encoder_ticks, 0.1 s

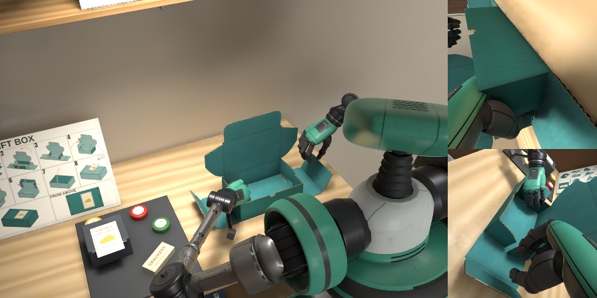R joints 57 48 -49 93 97 -75 -59, 496 -156 972, 9 5 -99, 0 100 5, 23, tips 16 27 124, 21 66 125, 5 66 125, -12 65 121, -28 68 109. L joints 35 54 -53 109 51 -30 -62, 530 138 881, 77 6 -64, 0 100 9, 0, tips 12 -39 123, 21 -52 125, 5 -50 124, -12 -49 120, -28 -50 109. Torso joints 299. Base. Camera -448 554 1912, 73 -30 -61, -41 -91 -4
2693,2599,1491,3104,3156,1191,1374,23,16,27,124,21,66,125,5,66,125,-12,65,121,-28,68,109,2448,2661,1442,3283,2631,1704,1344,0,12,-39,123,21,-52,125,5,-50,124,-12,-49,120,-28,-50,109,299,0,0,2048

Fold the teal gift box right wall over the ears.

2631,2669,1554,3078,3234,1202,1252,24,15,27,124,22,66,125,4,66,125,-13,67,121,-27,69,109,2437,2656,1431,3262,2626,1731,1328,0,18,-62,113,20,-39,119,5,-44,121,-12,-47,120,-28,-50,109,298,0,0,2048
